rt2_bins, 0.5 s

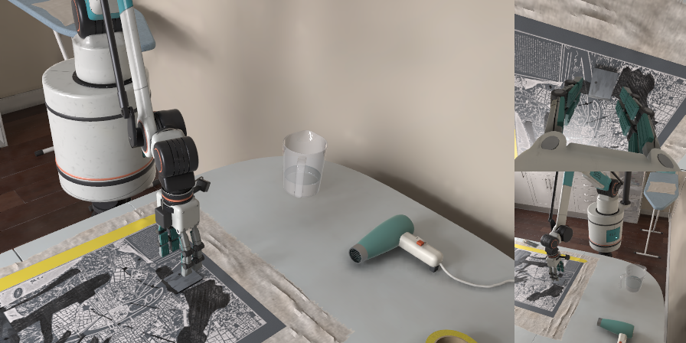R 333 -526 72, 0 0 -100, 73 -68 -1, 70. Camera 548 -1480 917, -5 84 -54, 100 8 3

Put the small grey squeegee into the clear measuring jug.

0 129 125 110 127 126 130 106
